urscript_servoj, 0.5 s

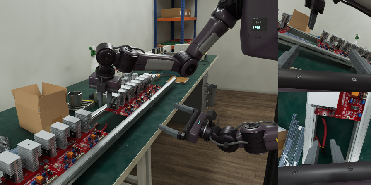R joints 35 12 -19 74 18 -105 -67, 615 -282 127, 5 -27 -96, -85 50 -18, 24. L joints -9 13 -43 88 -8 27 -159, 406 -126 97, 60 -78 17, -78 -53 34, 110. Torso joints 730. Camera 745 524 428, -31 -90 -31, -94 34 -4
servoj([0.6194, 0.2167, -0.3258, 1.2830, 0.3058, -1.8394, -1.1635]) # right
rq_move(200) # right
servoj([-0.1486, 0.2184, -0.7557, 1.5353, -0.1393, 0.4756, -2.7793]) # left
rq_move(0) # left
set_torso([0.730])

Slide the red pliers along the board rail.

servoj([0.6655, 0.1800, -0.3160, 1.1813, 0.3671, -1.8417, -1.0556]) # right
